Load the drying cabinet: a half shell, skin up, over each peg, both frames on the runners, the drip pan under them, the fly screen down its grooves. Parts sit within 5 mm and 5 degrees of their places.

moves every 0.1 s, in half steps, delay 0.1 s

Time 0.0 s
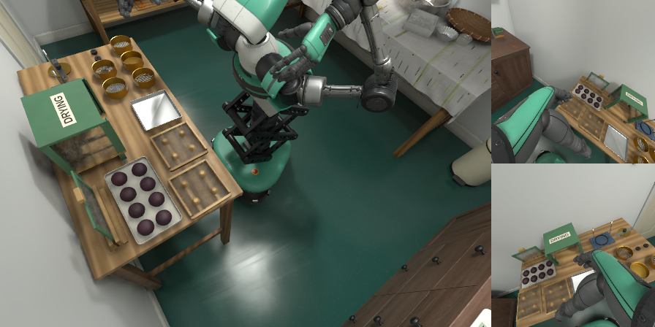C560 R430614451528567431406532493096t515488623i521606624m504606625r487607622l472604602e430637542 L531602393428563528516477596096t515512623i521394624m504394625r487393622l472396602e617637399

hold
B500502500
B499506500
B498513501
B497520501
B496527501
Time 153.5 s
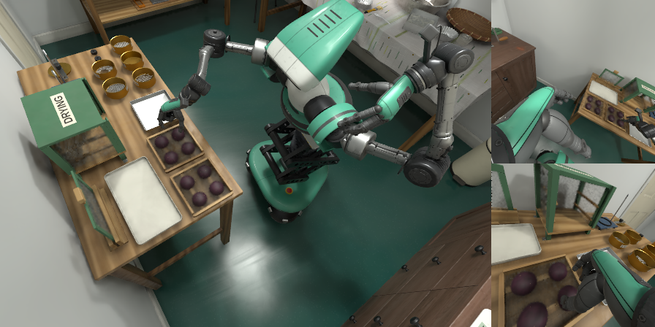C560 R446706410494594468402500519037t515511624i515582625m506544574r491540565l478540559e481677505 L576616364433564538530477592096t515512623i521394624m504394625r487393622l472396602e647654343

hold
hold
hold
hold
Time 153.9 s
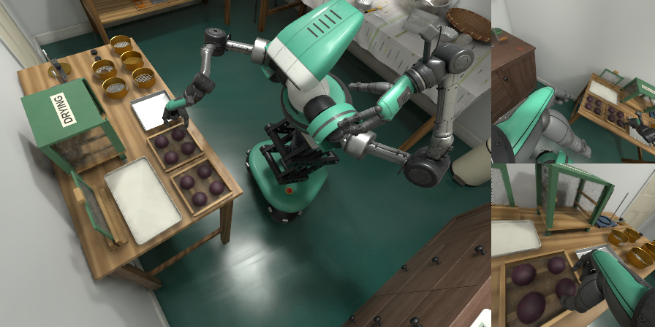C560 R448706411494595468402500518037t515511624i515582625m506544574r491540565l478540559e481677506 L575616364433564538530476592096t515512623i521394624m504394625r487393622l472396602e647654343

R499518502t500498500i500502500
R499538502
R499550504
R499546502
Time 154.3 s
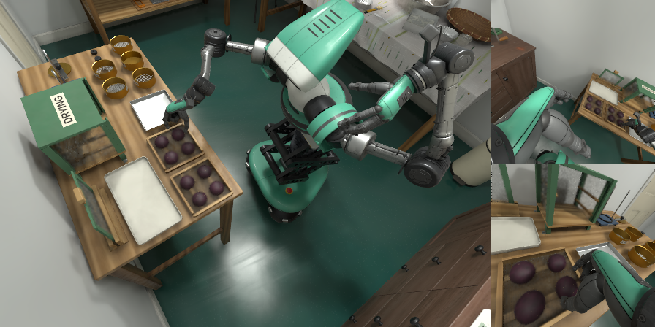C560 R448713411494595468402500518039t515509624i515584625m506544574r491540565l478540559e481679507 L575616364433564538530476592096t515512623i521394624m504394625r487393622l472396602e647654343

R501542503
R502536501
R500522500
hold
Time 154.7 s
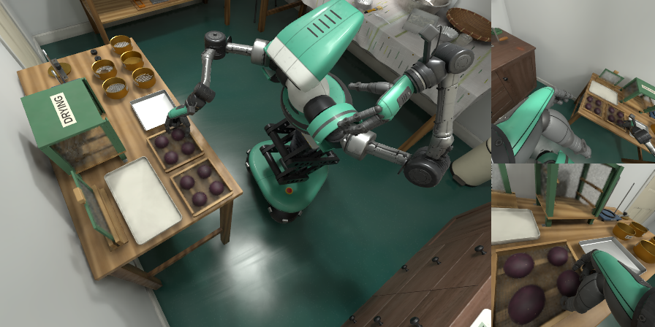C560 R448719411494594468402500518040t515509624i515584625m506544574r491540565l478540559e482682508 L576615364433564538530477592096t515512623i521394624m504394625r487393622l472396602e647654343

hold
R500506500
hold
Rt500506500i500495500
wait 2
Ri500495500
Rt500504500i500495500
Rt500504500i500495500
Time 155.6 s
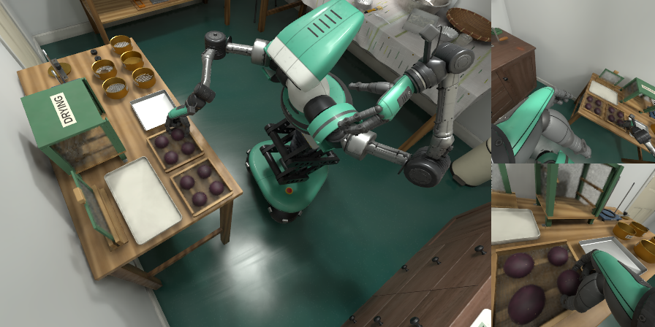C560 R448719411494594468402500518035t515512624i515580626m506544574r491540565l478540559e482682508 L576616364433564538530477592096t515512623i521394624m504394625r487393622l472396602e647654343

Rt500504500i500495500
Rt500502500i500498500
Rt500506499i501494499m500500498r499501499l501500499
Rt500508499i501493499m500500497r500500497l501500497
R500502500i501492499m500500497
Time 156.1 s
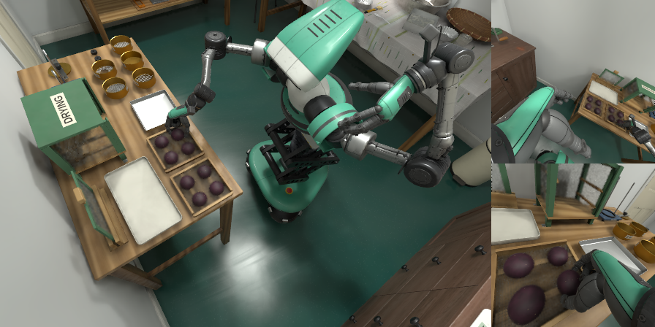C560 R448719411494594468402500518034t516512624i515579625m506544573r490540565l479540559e482682508 L576616364433564538530477592096t515512623i521394624m504394625r487393622l472396602e647654343

R502494501t500508500m500500497r500500497
R502490501t500508500m500500497r500500497l500500498
R504490501
R506496502m500500497r500500497l500500498
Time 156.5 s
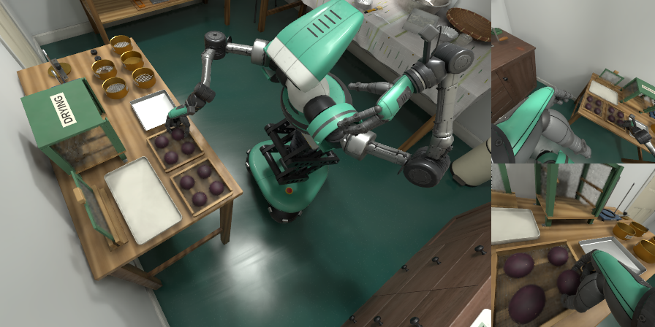C560 R448718411494595468402500518033t516513624i516578625m506544569r490540561l479540556e482681508 L575616364433564538530476592096t515512623i521394624m504394625r487393622l472396602e647654343

R504502501
R502506501m500500497r500501498l500501498
hold
hold
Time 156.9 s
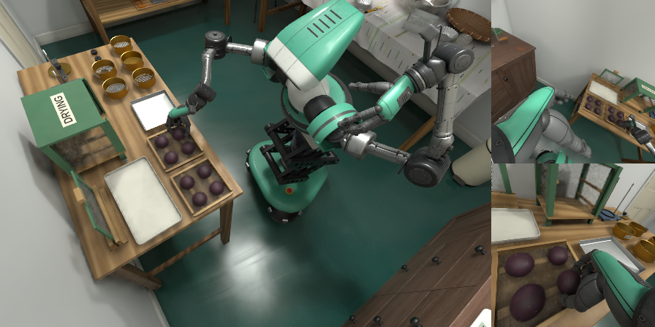C560 R449718412494595468402500518033t516513624i516578625m506544566r491540558l479541553e482682508 L575616364433564538530476592096t515512623i521394624m504394625r487393622l472396602e647654343

Rm500501499r499501499l500501499
hold
Rt500506500i500495500
Rt500502500i500498500m500499500r501500500
Rt500499500i500501500m500499501r501499501l500499501
Rt500498500i500501500
Rt500498500i500502500
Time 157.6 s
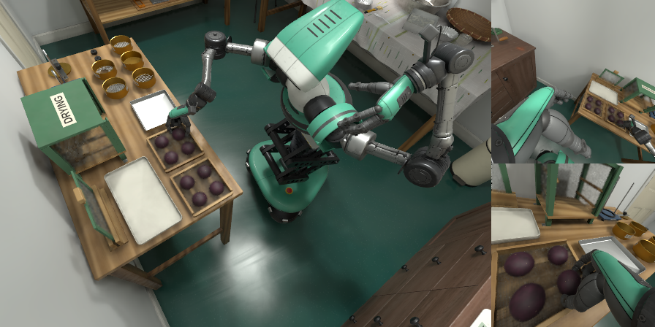C560 R449718412494595468402500518035t515512625i515580625m506544565r491540558l478541553e482682508 L575616364433564538530476592096t515512623i521394624m504394625r487393622l472396602e647654343

hold
R500496500
R500478500i500501500m500500504r500500502l500500502
R501456498m500500506l500500503
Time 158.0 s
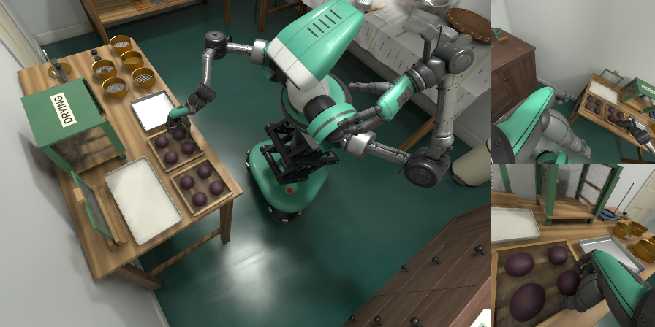C560 R448717412494595468402500518036t515511625i515581625m506543566r491540559l478541554e482681508 L575616364433564538530476592096t515512623i521394624m504394625r487393622l472396602e647654343

R508438488m500500506r499501505l500500503
R518438472m500500505r499500504
R535458446r499500504l500500502
R546484427m500500502r500500502
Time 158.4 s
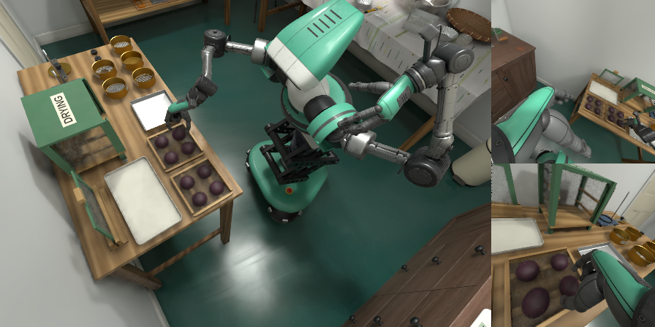C560 R452706407494595468402500518037t515511625i515582625m506543573r490540564l478540557e481677502 L576615364433564538530477592096t515512623i521394624m504394625r487393622l472396602e647654343

R548500426r500500502
R539502441l501500501
R522500467
Rl501499501
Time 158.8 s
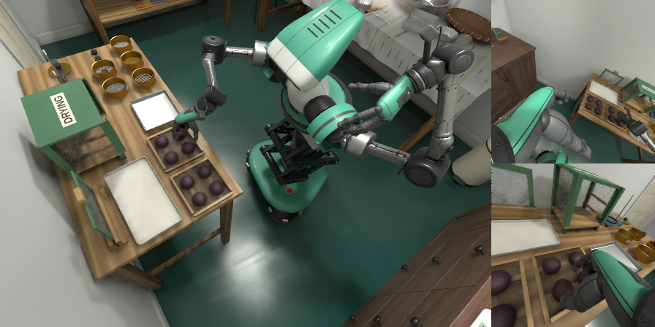C560 R460706394494595468402500518037t515511625i515582625m506543574r490540566l479540558e480676490 L576616364433564538530476592096t515512623i521394624m504394625r487393622l472396602e647654343

hold
hold
R502500501l500499501
R502508501t500498500i500503500
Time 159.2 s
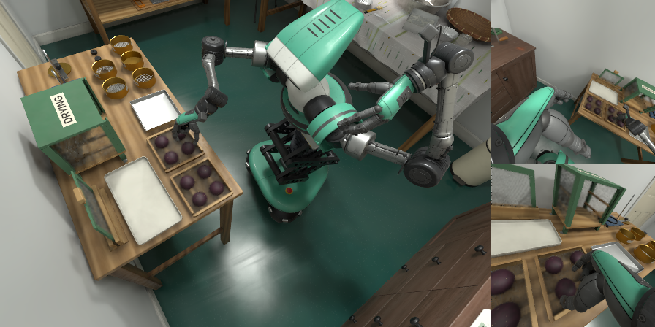C560 R460706395494595468402500518037t515511625i515582625m506543574r490540566l479539559e480676490 L575616364433564538530476592096t515512623i521394624m504394625r487393622l472396602e647654343

R501526503
R499542502
R499548502
R499544502
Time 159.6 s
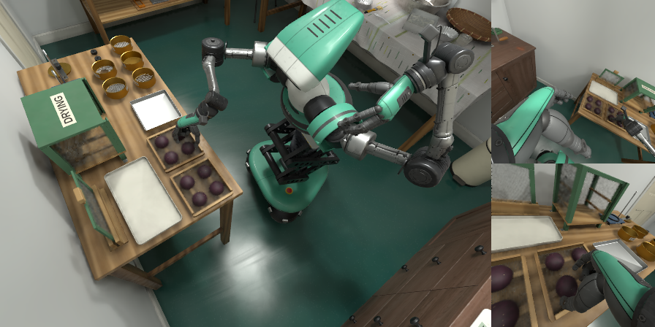C560 R460713395494595468402500518040t515509625i515584625m506543574r490540566l478539560e480679490 L575616364433564538530476592096t515512623i521394624m504394625r487393622l472396602e647654343

R500540500
R502528501
R502516501
hold
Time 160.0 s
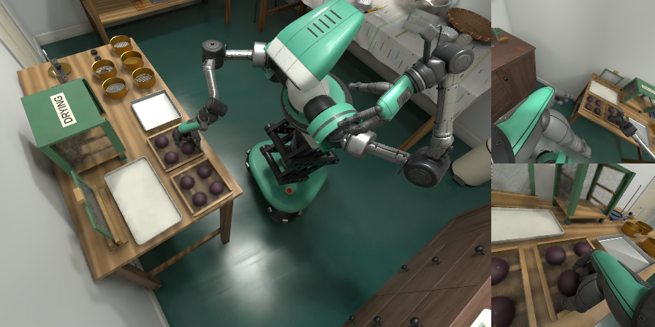C560 R460719395494594468402500518040t516509625i515584625m506543574r490540566l478539560e480681491 L576615364433564538530477592096t515512623i521394624m504394625r487393622l472396602e647654343

Rt499500500
Ri499500500
Rt498502500i499497500
Rt499504500i500495500
R500504500i500495500
Ri500495500
Rt499504500i500495500
Ri500495500
Rt499499500i500495500
Ri500495500
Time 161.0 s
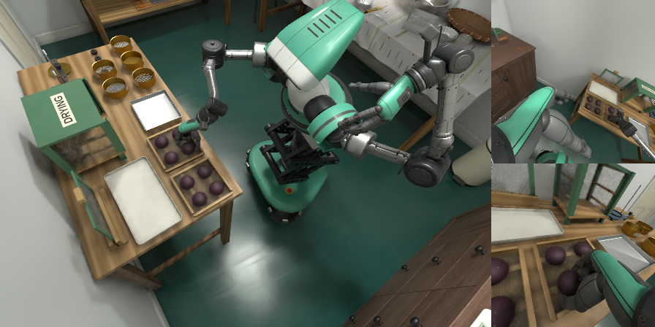C560 R460719395494594468402500518036t516510625i515578625m506543574r490540566l478539560e480681491 L576616364433564538530477592096t515512623i521394624m504394625r487393622l472396602e647654343

Ri500495500
Ri500495500
Ri500495500
Ri500495500
Ri500494500
Rt499503500i500497500
Rt499508500i500493499m500500498r500500498l500501498
Ri501492498m500500497r500500497l501500497
R503504499t500509499i501491498m500500497l501501497
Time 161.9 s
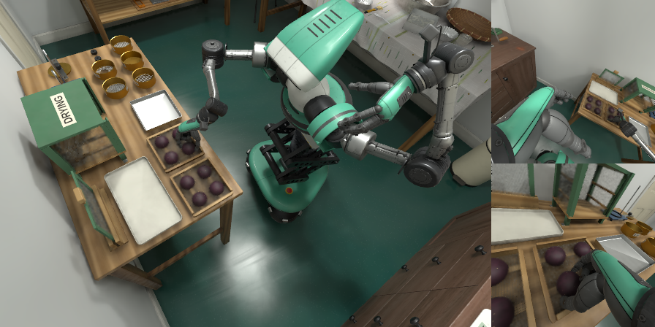C560 R460719395494594468402500518034t516510625i515575625m506543572r490540564l479539557e480681491 L576616364433564538530477592096t515512623i521394624m504394625r487393622l472396602e647654343

R501498498m500500497r500500497l501501497
R501492498i500492499m500500497r500500497
R503490497m500500497l500500498
R503492497m500500497r500500497l500500498
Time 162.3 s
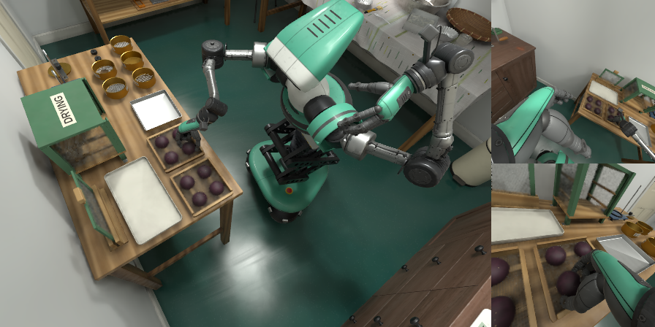C560 R460718394494595468402500518034t516511624i515575625m506543568r490540561l479540555e480681491 L575616364433564538530476592096t515512623i521394624m504394625r487393622l472396602e647654343

R503500499
R500506500m500500497r500501498l500501498
hold
hold
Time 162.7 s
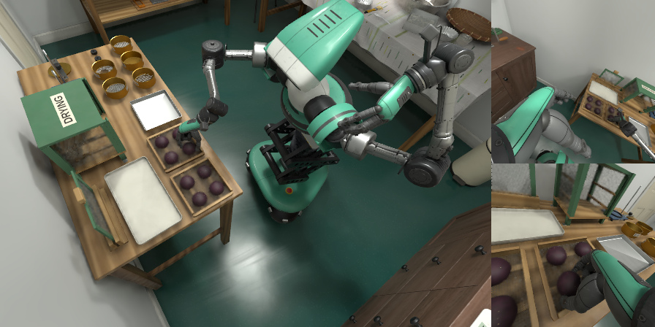C560 R460719394494595468402500518034t516511624i515575625m506544565r490541559l478541553e480681490 L575616364433564538530476592096t515512623i521394624m504394625r487393622l472396602e647654343

Rm500501499r500501499
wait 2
R500496500
R498494499
R497494501
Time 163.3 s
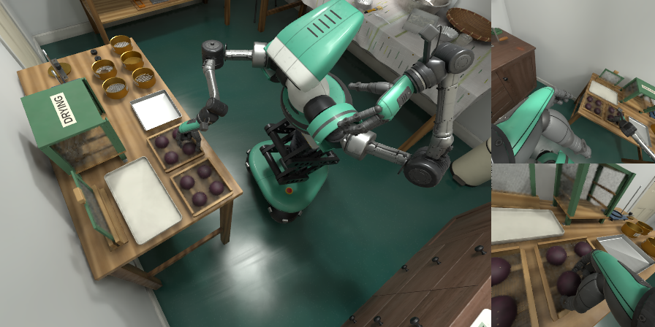C560 R460718394494595468402500518034t516511624i515575625m506544564r490542558l478541552e480681490 L575616364433564538530476592096t515512623i521394624m504394625r487393622l472396602e647654343

R496498501
R496502501
R498506499
hold
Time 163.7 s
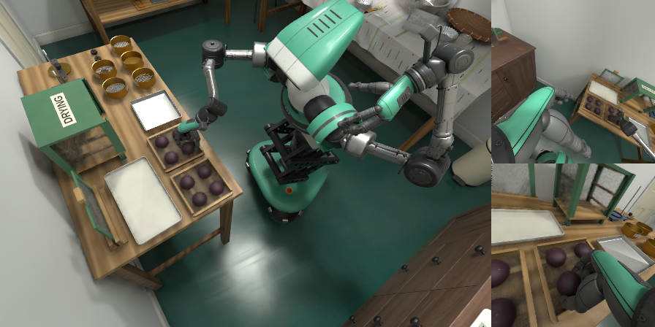C560 R459718394494595468402500518034t516511624i515575625m506544564r490542558l478541552e480681490 L575616364433564538530476592096t515512623i521394624m504394625r487393622l472396602e647654343

hold
hold
Rt499506500i501494500
Rt500502500i500498500
Rt500499500i500501500
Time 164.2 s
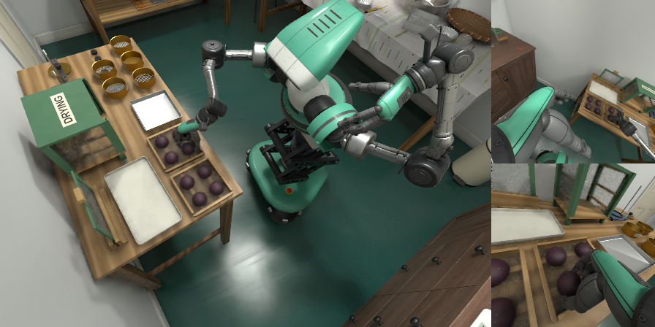C560 R459719394494595468402500518035t515510624i515575626m506544564r490542558l478541552e480681490 L575616364433564538530476592096t515512623i521394624m504394625r487393622l472396602e647654343

Rt501499500
Rt500498500i500502500
Rt500497500i500502500
Ri500502500
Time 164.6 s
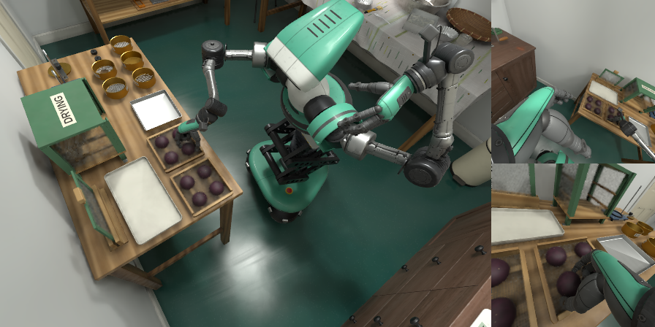C560 R459719394494595468402500518039t515507624i515578626m506544564r490542558l478541552e480681490 L575616364433564538530476592096t515512623i521394624m504394625r487393622l472396602e647654343

Rt500499500i500505500m500499503r500500502l500500502
R500496500t500503500m500500506r500498503l500500503
R500478500t500504500m500500506r500499506l500499503
R500458500m500500506l500500503
R492440493m500500504r500500504l501498503
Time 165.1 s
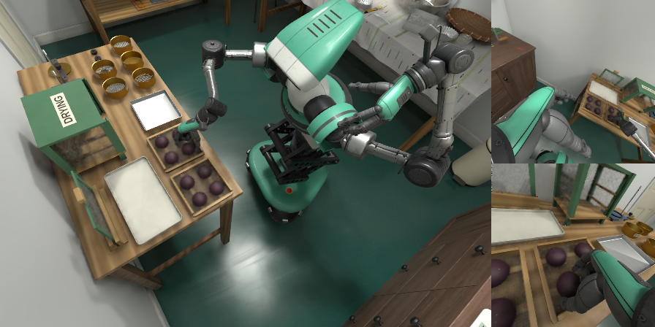C560 R459716394494595468402500518038t515510624i515582626m506544570r490540562l478540555e480679490 L575616364433564538530476592096t515512623i521394624m504394625r487393622l472396602e647654343

R480440483m500500503l501498503
R455458466r500500502l501499503
R438482452
R434498450
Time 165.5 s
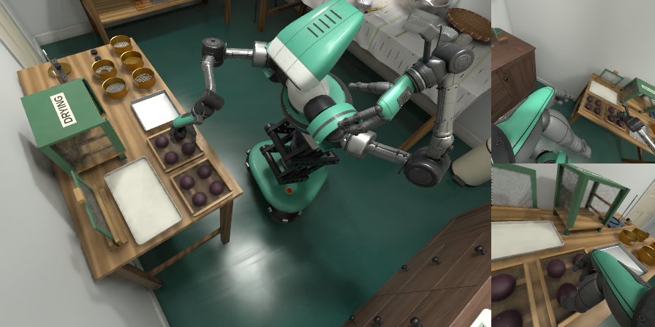C560 R454706390495595468402500518037t515511624i515582626m506544574r490540565l479539559e481675484 L576615364433564538530477592096t515512623i521394624m504394625r487393622l472396602e647654343

R448502459
R470500477
hold
hold
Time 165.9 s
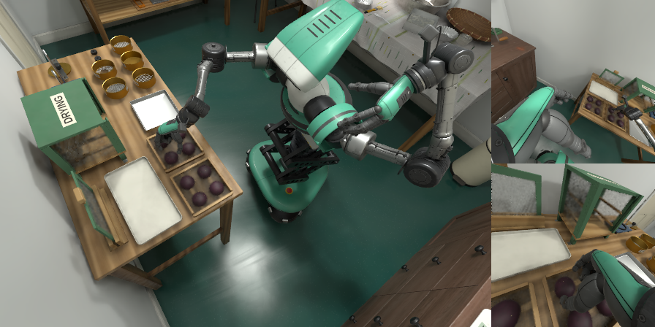C560 R445706382495595468402501518037t515511624i515582626m506544574r490540566l479539560e482675478 L575616364433564538530476592096t515512623i521394624m504394625r487393622l472396602e647654343

hold
R500502500
hold
hold
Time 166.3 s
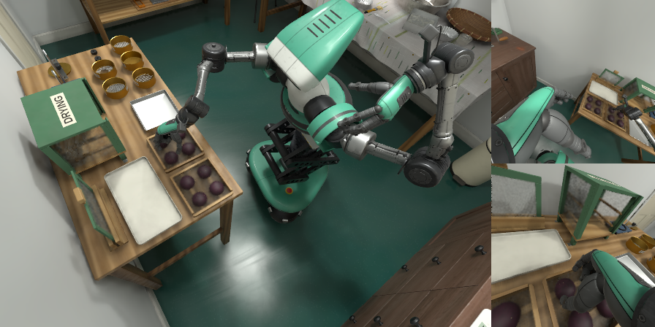C560 R445707382494595468402500518037t515511624i515582626m506544574r490540566l479539560e482675478 L575616364433564538530476592096t515512623i521394624m504394625r487393622l472396602e647654343

R500500500
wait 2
R502518501t500499500i501502500
R502536501
R501550503
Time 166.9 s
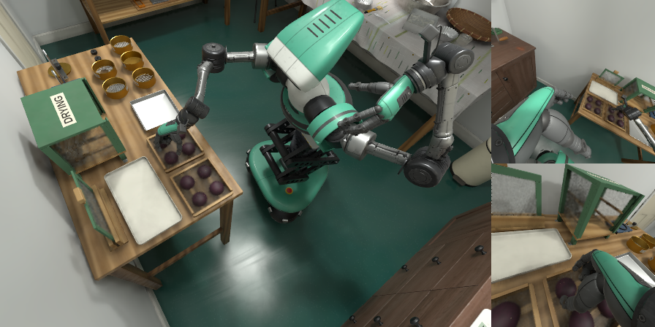C560 R445710382494595468402500518038t515510624i515583626m506544574r490540566l479539560e481677478 L576616364433564538530476592096t515512623i521394624m504394625r487393622l472396602e647654343

R499548502t500499500i500501500
R500542500
R502536501
R500520500
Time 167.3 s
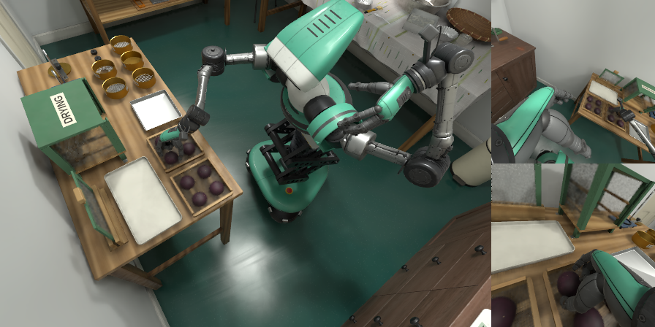C560 R445719383494594468402500518040t515509624i515584626m506544574r490540566l479539560e481680479 L576616364433564538530476592096t515512623i521394624m504394625r487393622l472396602e647654343

hold
R500508500
Rt499500500
Ri499500500
Rt499505500i499495500
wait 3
Rt499504500i500495500
Rt499504500
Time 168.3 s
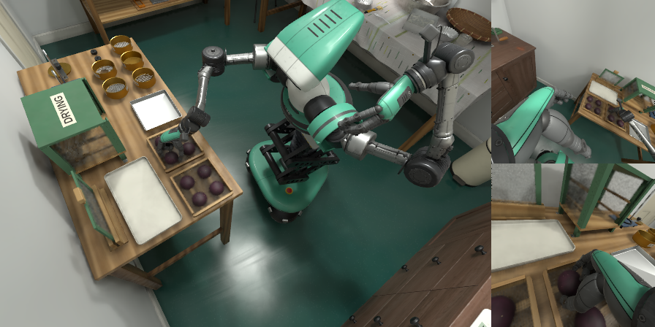C560 R445719383494594468402500518035t516512624i515579626m506544574r490540566l479539560e481681479 L576616364433564538530477592096t515512623i521394624m504394625r487393622l472396602e647654343

Rt499504500
Rt499505500i500495500
hold
Rt499500500i500495500
Ri500495500
Ri500495500
Ri500495500
Ri500494500
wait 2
R503510499501498498500i500493499
Ri500497499
Rt500506500i501493499m500500499r500500499l500500499
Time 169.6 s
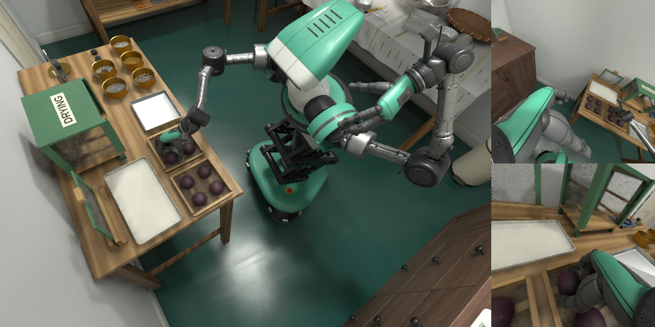C560 R445719383494594467402500518034t516511624i515577625m506544574r490540566l479539560e481681479 L576615364433564538530477592096t515512623i521394624m504394625r487393622l472396602e647654343

Rt500508500i501492499m500500497r500500497l500500497
R502504501i501491499
R500496500m500500497r500500497
R497492501t499507499m500500497r500500497l501500498
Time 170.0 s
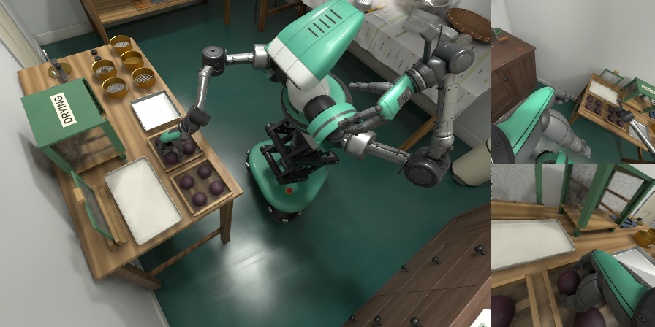C560 R445719383495595468402500517033t516512625i515576625m506544571r490540563l479539557e481680479 L576616364433564538530476592096t515512623i521394624m504394625r487393622l472396602e647654343

R497492503
R496496505t500508499m500500497r500500497l500501498
R499502504m500500497r500500497l500500498
R499506502
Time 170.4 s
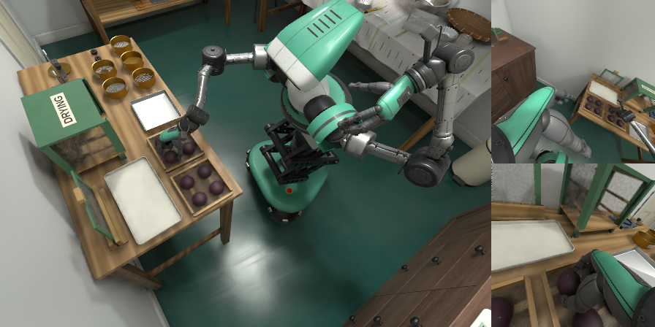C560 R444718383495595468402500517033t515512624i515576625m506544567r491540559l479540554e481680480 L576615364433564538530477592096t515512623i521394624m504394625r487393622l472396602e647654343

Rm500500497r499501498l500501498
hold
R500500500
Rr500502499
hold
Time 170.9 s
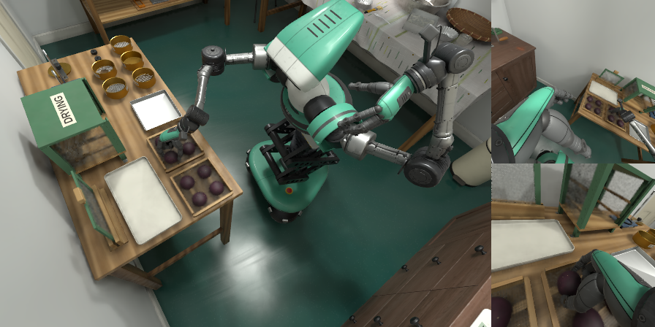C560 R444719383494595468402500517033t515512624i515576625m506544564r490542558l478541553e481680480 L576616364433564538530477592096t515512623i521394624m504394625r487393622l472396602e647654343

R500496500
R500492500
hold
R497498501
R497502501
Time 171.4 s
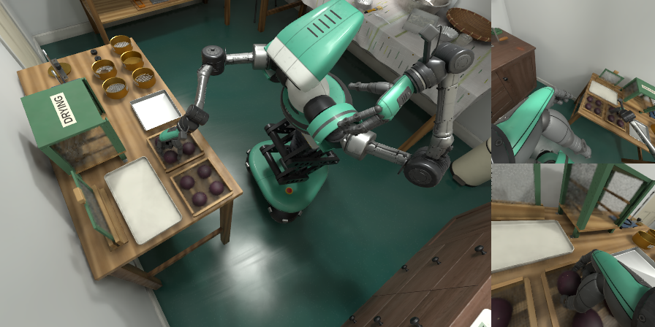C560 R444718383495595468402500517033t515512624i515576625m506544564r490542557l478541552e481680480 L576616364433564538530477592096t515512623i521394624m504394625r487393622l472396602e647654343

R497506501
hold
hold
hold
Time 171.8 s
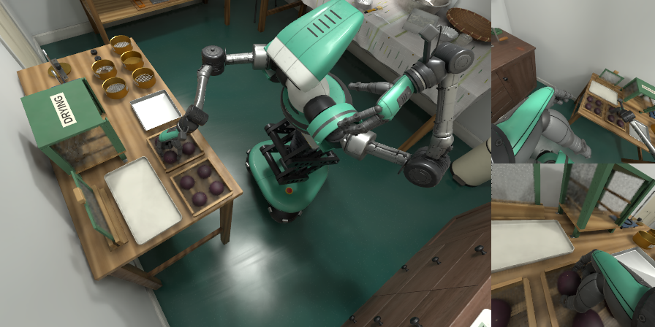C560 R444719383495595468402500517033t515512624i515576625m506544564r490542557l478541552e481680480 L575616364433564538530476592096t515512623i521394624m504394625r487393622l472396602e647654343

hold
Rt502508500
hold
R502498501
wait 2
